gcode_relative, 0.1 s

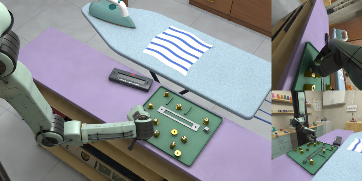R 547 -41 29, 50 8 -86, -11 99 3, 2, tips 19 42 148, 21 73 150, 8 53 82, -13 48 73. Camera 43 -875 1408, 31 57 -76, 87 -49 -1

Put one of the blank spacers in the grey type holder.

G91 G1 X0.0 Y0.1 Z1.9 A0.0 B0.0 C0.0 S0.0
